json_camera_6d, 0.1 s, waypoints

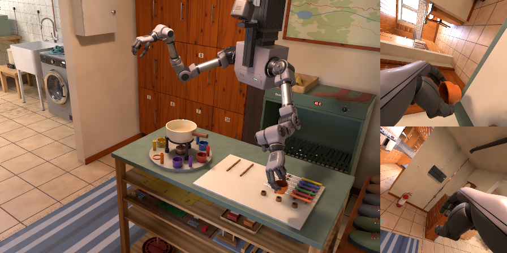R -319 -444 2025, -42 90 14, -67 -20 -72, 30, tips 15 25 125, 22 69 125, 5 70 125, -11 40 66, -27 38 59. L 381 245 1392, 41 91 0, 64 -30 71, 50, tips 15 -13 125, 23 -78 125, 5 -78 125, -12 -43 55, -28 -40 51. Base. Camera 931, 3 -91 -41
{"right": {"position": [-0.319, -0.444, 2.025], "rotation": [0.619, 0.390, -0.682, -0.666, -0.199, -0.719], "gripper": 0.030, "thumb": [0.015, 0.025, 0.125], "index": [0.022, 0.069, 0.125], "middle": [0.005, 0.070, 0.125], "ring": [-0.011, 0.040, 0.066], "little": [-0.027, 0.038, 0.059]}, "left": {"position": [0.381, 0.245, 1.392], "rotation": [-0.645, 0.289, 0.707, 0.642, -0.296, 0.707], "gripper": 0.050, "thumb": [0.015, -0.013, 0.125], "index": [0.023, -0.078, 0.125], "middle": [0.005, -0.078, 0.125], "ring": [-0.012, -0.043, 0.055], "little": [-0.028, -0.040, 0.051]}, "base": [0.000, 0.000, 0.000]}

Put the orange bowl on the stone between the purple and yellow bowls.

{"right": {"position": [-0.319, -0.443, 2.024], "rotation": [0.619, 0.390, -0.682, -0.666, -0.199, -0.719], "gripper": 0.030, "thumb": [0.015, 0.025, 0.125], "index": [0.022, 0.069, 0.125], "middle": [0.005, 0.070, 0.125], "ring": [-0.012, 0.041, 0.066], "little": [-0.027, 0.038, 0.059]}, "left": {"position": [0.381, 0.245, 1.392], "rotation": [-0.641, 0.288, 0.712, 0.649, -0.293, 0.702], "gripper": 0.035, "thumb": [0.016, -0.032, 0.122], "index": [0.022, -0.069, 0.124], "middle": [0.005, -0.068, 0.123], "ring": [-0.012, -0.043, 0.055], "little": [-0.028, -0.040, 0.051]}, "base": [0.011, -0.029, 0.000]}
